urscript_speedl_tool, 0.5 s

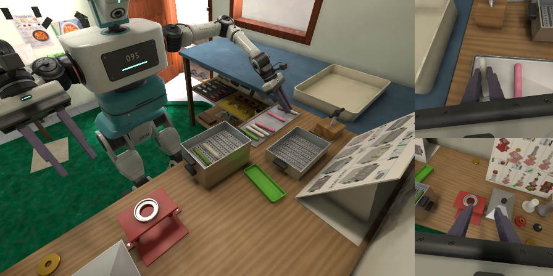R -290 329 288, 51 74 -43, -64 0 -77, 52. L 366 579 811, 53 76 -38, -58 0 -81, 16. Base. Camera 600, -2 68 73, 100 3 0

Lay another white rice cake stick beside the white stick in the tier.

speedl(in_tool([0.000, 0.000, 0.000, 0.00, 0.00, 0.00]), a=5) # right
rq_move(152) # right
speedl(in_tool([0.030, 0.005, -0.038, 0.00, 0.00, 0.00]), a=5) # left
rq_move(225) # left
set_base([0.000, 0.000, 0.000])
